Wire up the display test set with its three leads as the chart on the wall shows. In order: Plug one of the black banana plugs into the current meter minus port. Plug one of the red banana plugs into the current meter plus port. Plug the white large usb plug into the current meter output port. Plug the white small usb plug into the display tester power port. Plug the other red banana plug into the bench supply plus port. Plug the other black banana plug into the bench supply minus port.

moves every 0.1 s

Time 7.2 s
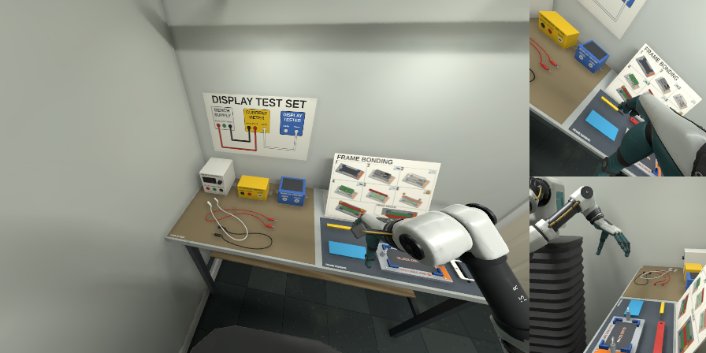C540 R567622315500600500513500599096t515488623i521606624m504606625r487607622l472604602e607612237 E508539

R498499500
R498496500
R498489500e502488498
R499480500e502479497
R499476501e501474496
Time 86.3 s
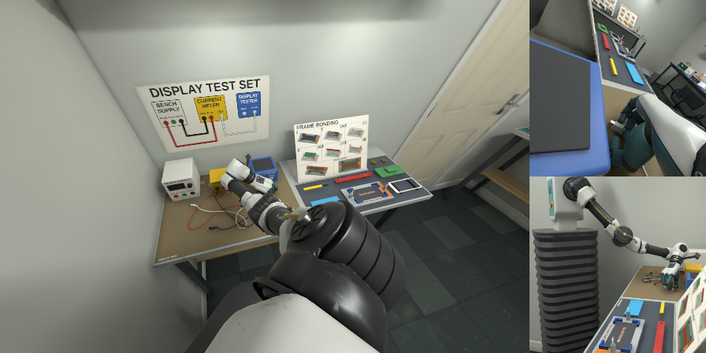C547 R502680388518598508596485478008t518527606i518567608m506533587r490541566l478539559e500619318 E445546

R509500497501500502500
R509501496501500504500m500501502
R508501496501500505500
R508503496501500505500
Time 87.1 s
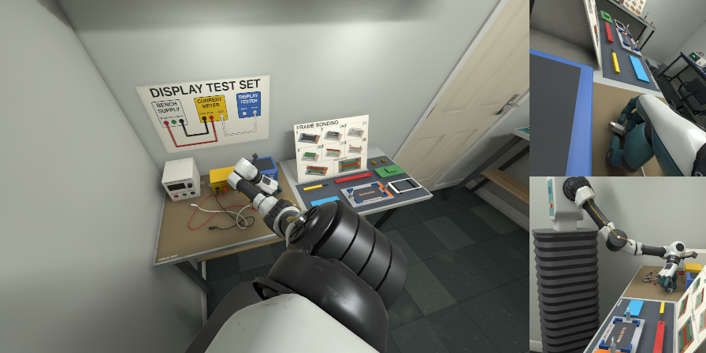C546 R506681388506599511597496478006t518527606i518566608m506530582r490541566l478539559e512623316 E445546

R504504497500500501500
R502504497
hold
Rm500502504
R501501498
R500497498
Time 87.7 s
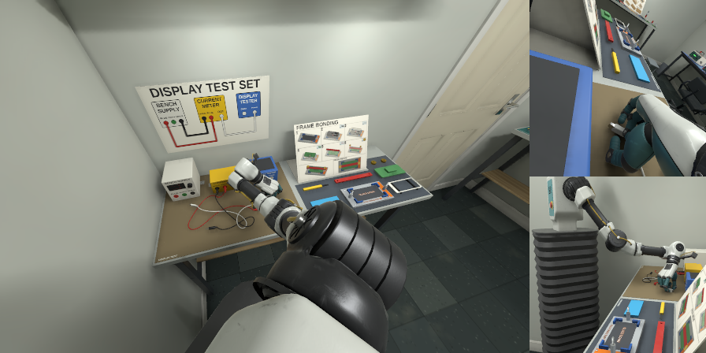C546 R506681388506599511597497478006t518527606i518566608m506530581r490541566l478539559e513623316 E445546

R498493498503499497500
R497490499507499492500
R495489499512498487500
R494491499514497484500
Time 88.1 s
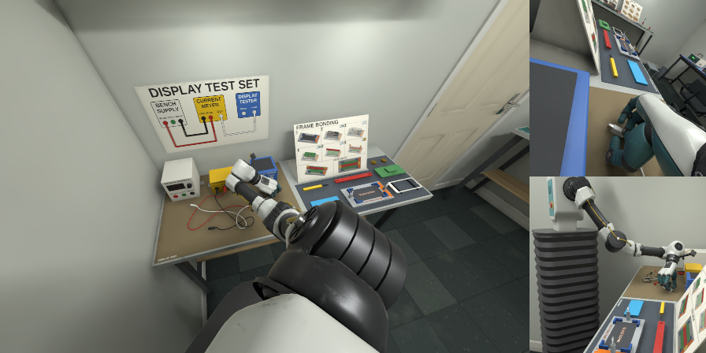C547 R505679388514597518597490479007t518527606i518566608m506532586r490541566l478539559e510624314 E445546

R494496499514497484500
R495500500513497485500
R496501501511498488500
hold
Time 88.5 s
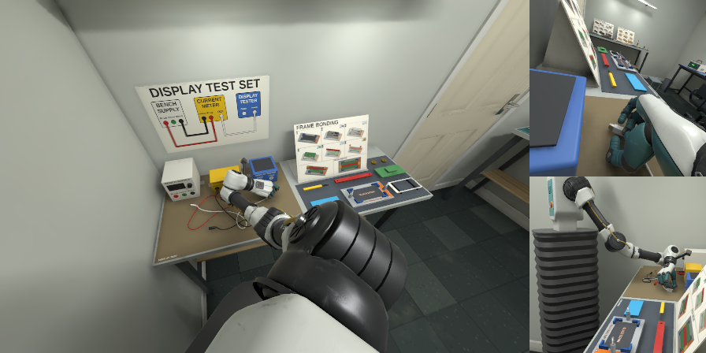C546 R504678389531589534595475479007t518527606i518566608m506532586r490541566l478539559e504626310 E445546

hold
hold
hold
R501500498505499499500
R500501499508497498500
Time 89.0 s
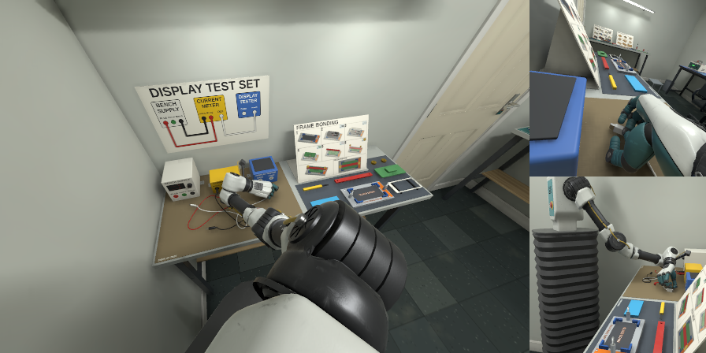C547 R504678389532587537594474479007t518527606i518566608m506532586r490541566l478539559e503626309 E445546

R500502498508497498500
R500501499
R500501499501500500500
hold
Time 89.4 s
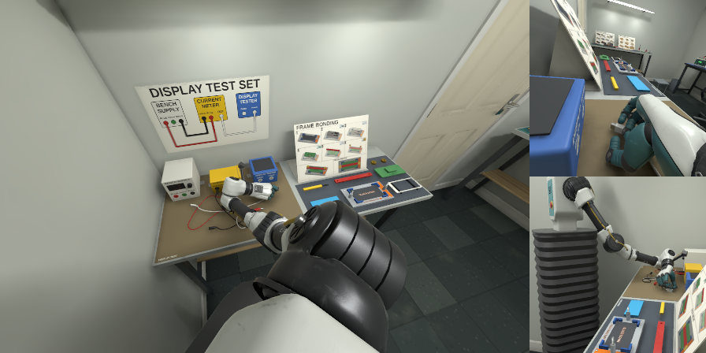C546 R504679389533583544594474479007t518527606i518566607m506532586r490541566l478539559e504627308 E445546

hold
R501500498501500500500
R503500497503499500500
R504500496505499499500
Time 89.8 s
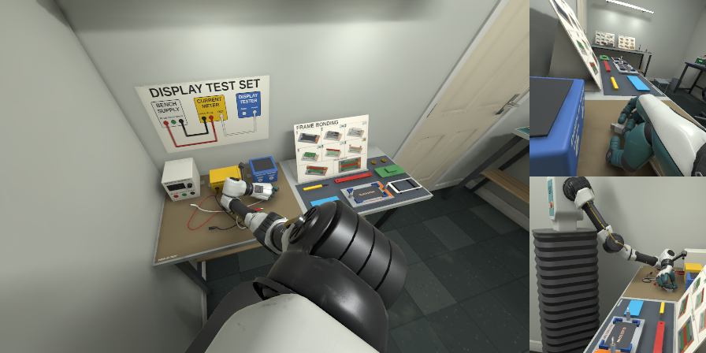C546 R504679389533582546594474479007t518527606i518566607m506532586r490541566l478539559e505628307 E445546

R505501496505499499500
R506501497503499501500m500501501
R507502497500500504500m500501503
R508503497496501507500
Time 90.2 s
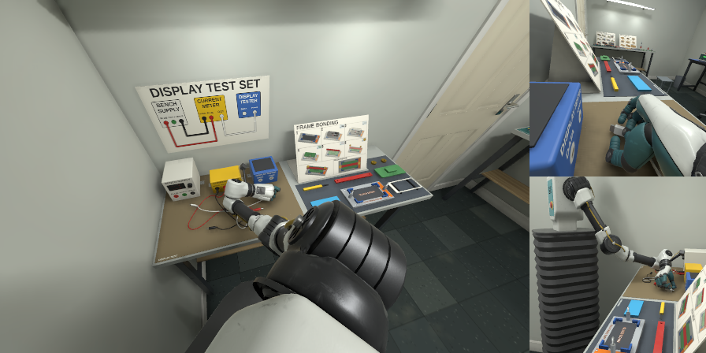C546 R506679389531582549595477479007t518527606i518566608m506531584r490541566l478539559e508629306 E445546

R508504497493502509500m500501503
R508506497490502511500
R506503499489502511500
R504502498487502511500
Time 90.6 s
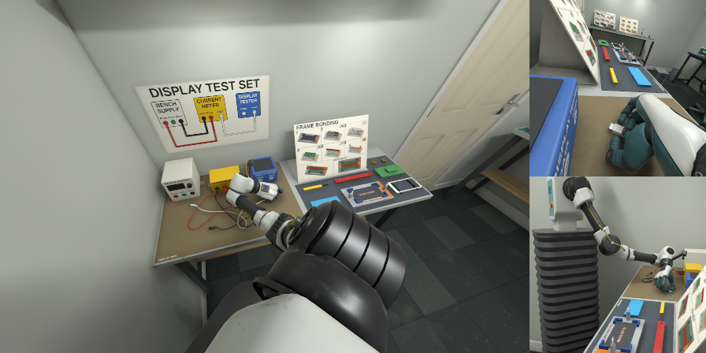C546 R508681388520590537597487479007t518527606i518566608m506532585r490541566l478539559e513629307 E445546

R503503498488502511500
R502502498490501510500
R502503498492501508500
R502502498
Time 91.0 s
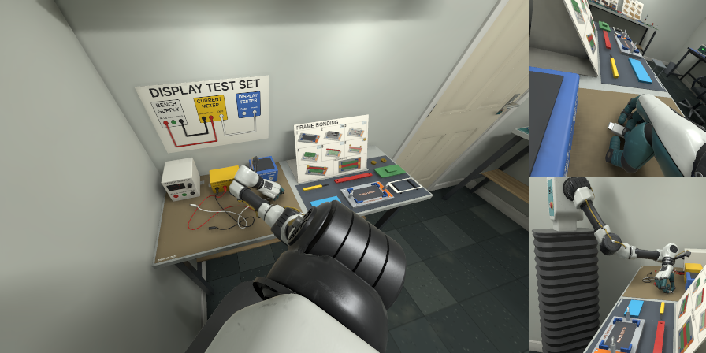C546 R509682387510596526598496478007t518527606i518566608m507531584r490541566l478539559e517627311 E445546

R501501498497500502500
hold
hold
hold
hold
Rt499500500
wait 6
Rt498508504i502496502
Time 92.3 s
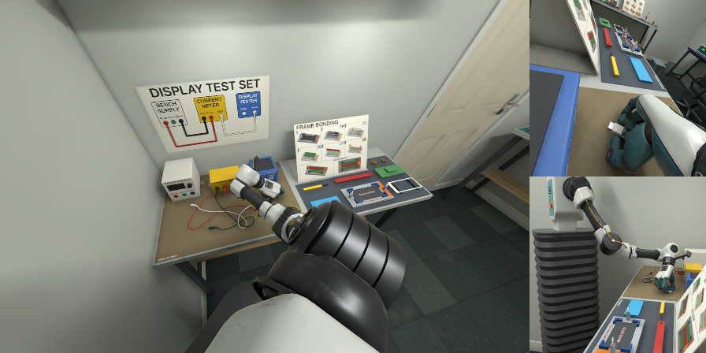C546 R509682387509597524598497479007t518527606i518566608m506531585r490541566l478539559e518626311 E445546

hold
Rt498506503i502496501
Ri502496501
Ri501496501
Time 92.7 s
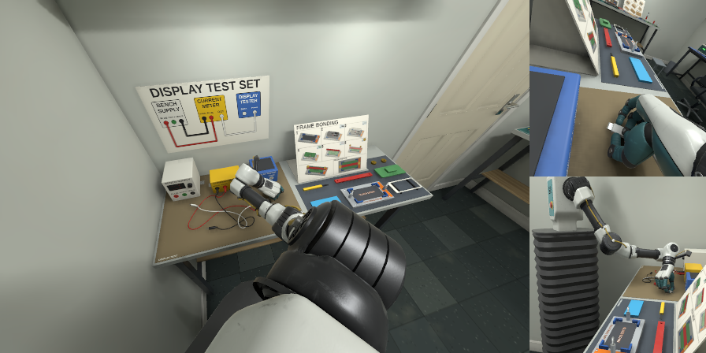C546 R508681388508597524598497479000t517533609i520562610m506532587r490541566l478539559e518626312 E445546

R502503498i501496501
Ri501496501
Ri501496501
Ri501496501
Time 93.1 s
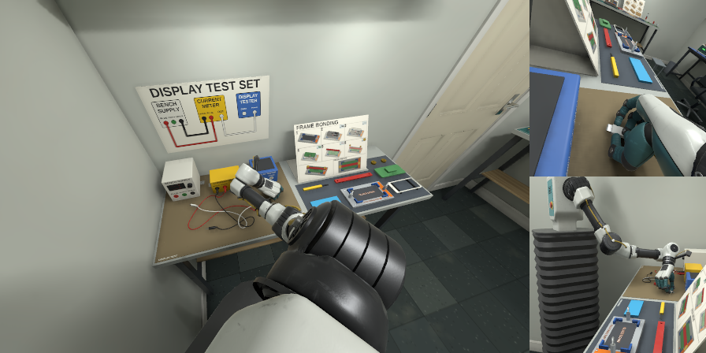C546 R509681388509597524598497479000t517533609i522559612m506532587r490541566l478539559e518626312 E445546

Ri501496501
Ri500495501
hold
hold
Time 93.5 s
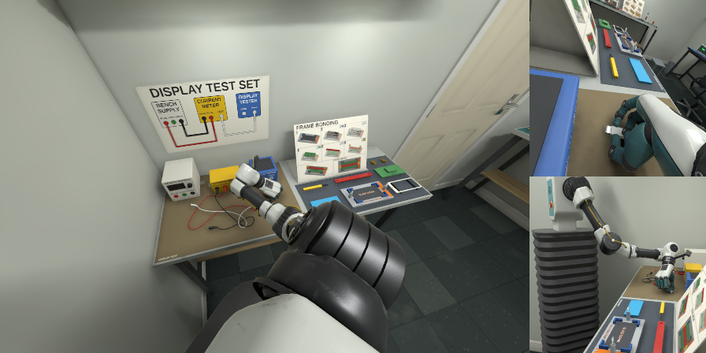C546 R509681388509597525598496478000t516531610i523557613m506532587r490541566l478539559e518626312 E445546

R500502498t499504500
R499500498
R499497498
R499494498
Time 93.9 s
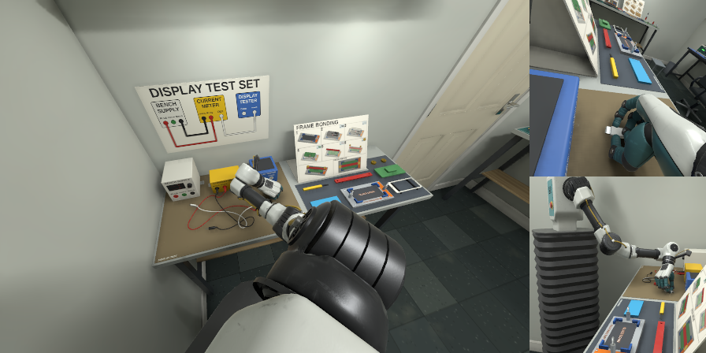C547 R509681387509597524598496479000t515532611i523557615m506532587r490541566l478539559e519626311 E445546

R498490497500498500500
R496485496501496500500i500496499
R494483493501493500500
R492483492500492500500
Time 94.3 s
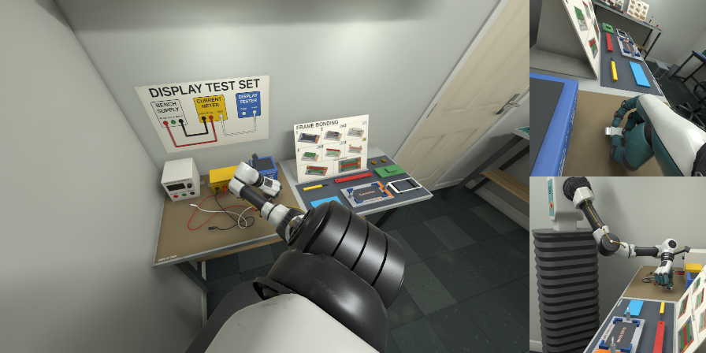C547 R507676385507597525599497484000t515532611i523557615m506532587r490541566l478539559e521627310 E445546

R493488494500493500500
hold
hold
hold
R500498499
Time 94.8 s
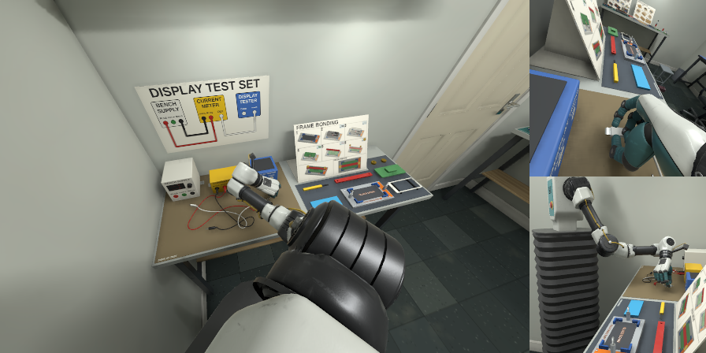C547 R506674385506597525599497489000t515532611i523557615m506532587r490541566l478539559e522628309 E445546

hold
Rt508504507i497488492
Rt508506507i497488493
Rt508508504
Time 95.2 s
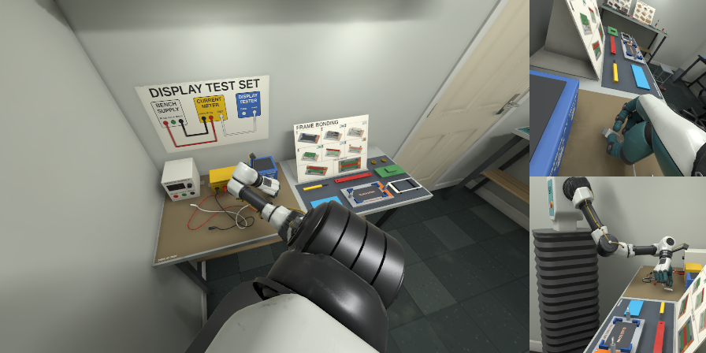C547 R506674385506597525599497489000t521535618i520548609m506532587r490541566l478539559e523628309 E445546

Rt507505501i500495497
Rt506501500
Rt503501500
hold
Rt499502500
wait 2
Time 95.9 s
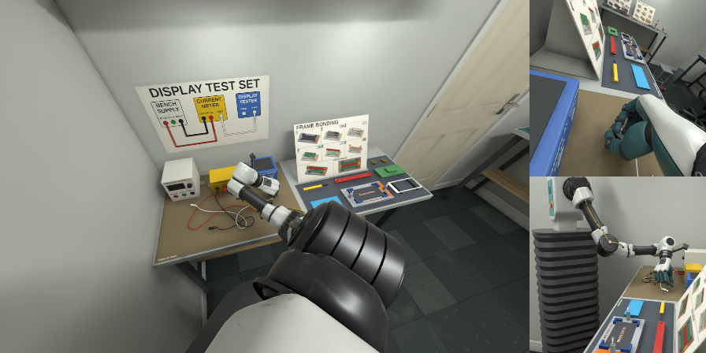C547 R506674385506597525599497489000t526536619i521546608m506532587r490541566l478539559e523628309 E445546

R499496499t494486497i497520499m500511488
R499493499t490481487
hold
R500496499t496495491
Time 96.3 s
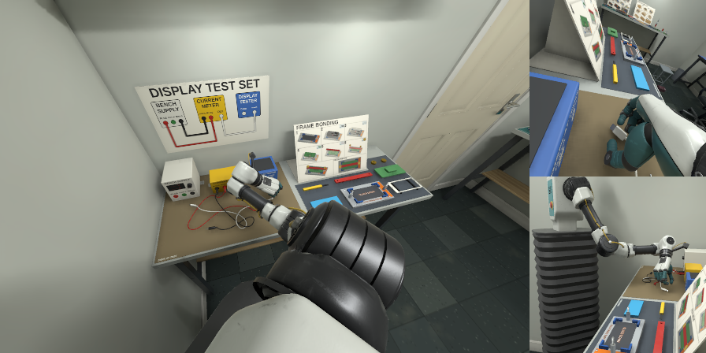C547 R506673385506597525599497489019t517520609i518565607m506543575r490541566l478539559e523628309 E445546

Rt500507497
Rt500502499i500498499m500500499
Rt500508498i501491497m500500497r500500498l501500498
Rt501504500i500500501m500501500r500499500l501500500
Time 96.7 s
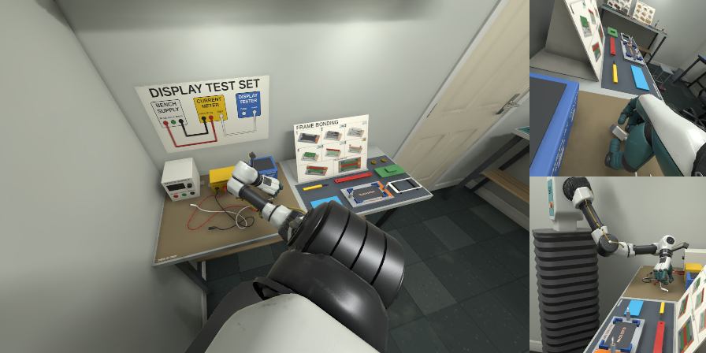C547 R506673385506597525599497489014t517524606i518563606m506543573r490541565l478539559e523628309 E445546

Rt500503501m500500501
R500498499501501499500t500498501i499509502r500500501
R501500498504505497500i499506500l500500501
R501502497509509495500t500498500
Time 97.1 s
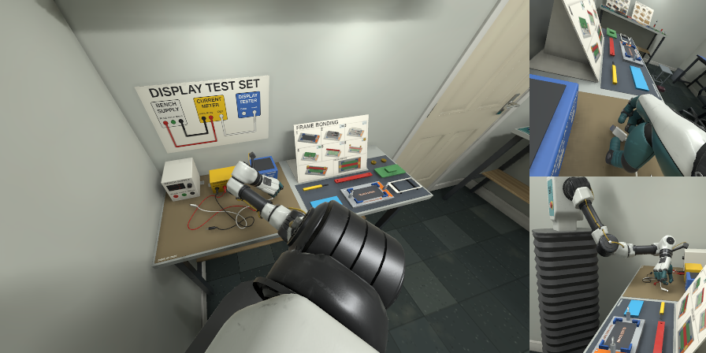C547 R506673385508596527599496487015t517525606i517569608m506543574r490540566l479539559e522628309 E445546

R501505496512513493500
R502507497514515492500
R502510496515516492500
R502511497514514493500
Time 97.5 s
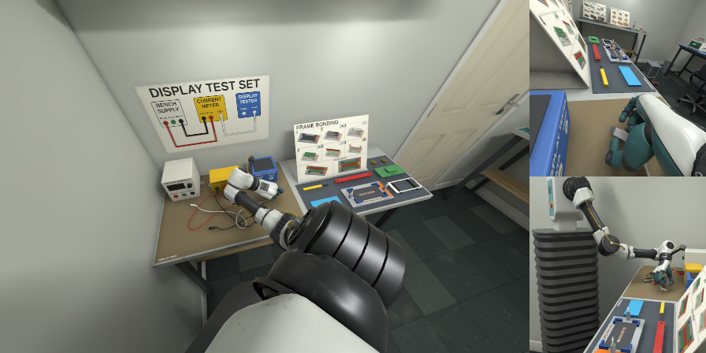C547 R507675384523589539594490468017t517525606i517570608m506543574r490540566l479539560e515629307 E445546

R501511497509509495500
R500508498
R500506499
R500504499501500500500
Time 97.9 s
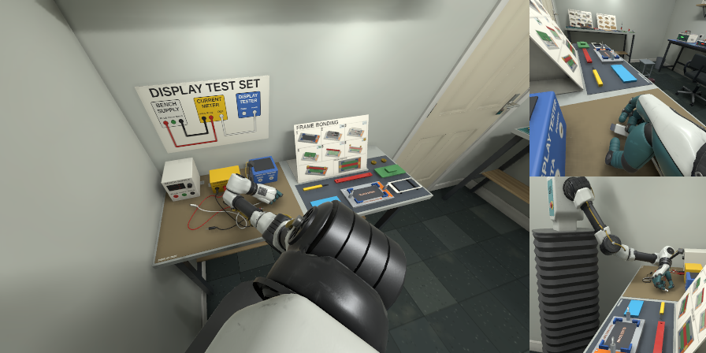C547 R508679384530585544591489460017t517525606i517570608m506543574r490540566l479539560e511629306 E445546

R501502499
R501501498
R503501498500500501500
R504502497501500502500
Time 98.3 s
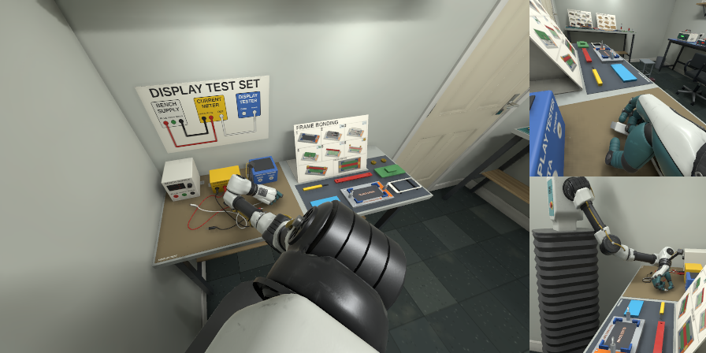C546 R508680384530584545591489460017t517525606i517570608m506543574r490540566l479539560e511629306 E445546

R505501497502500503500
R505500496502500504500
R505500497502500505500
R505501497502500505500
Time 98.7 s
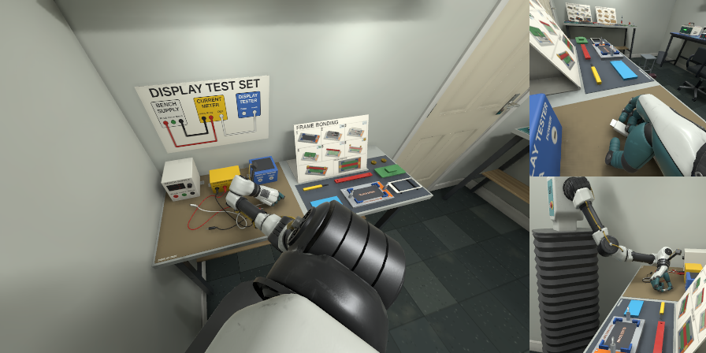C547 R510681383526585547591495459017t517525606i517570608m506543574r490540566l479539560e516630305 E445546

R504502497502500504500
R503502497501500503500
R501501498501500502500
hold
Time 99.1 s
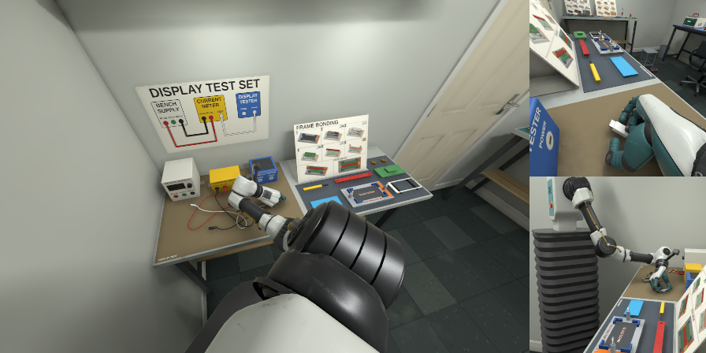C546 R511682383522585548591500459017t517525606i517570608m506543574r490540566l479539560e519631304 E445546

Rr500500501
hold
Rm499501501
Rt500505500i500495500m500501501
hold
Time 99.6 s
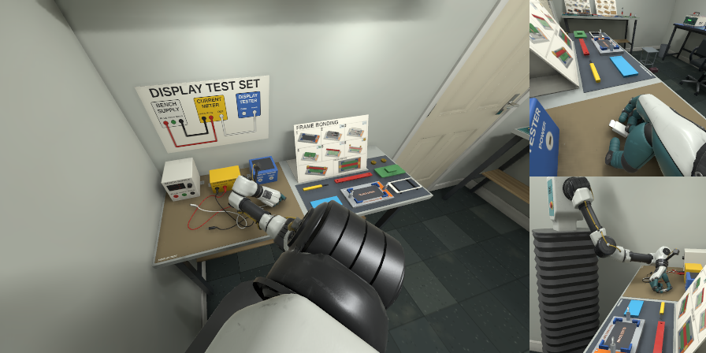C546 R511682383522585548591500459016t517525606i517569608m506544573r490540566l479539560e519631304 E445546

Ri500495500m500500501
Ri501495500
Rt500501500i501495500
Rt500502500i501495500
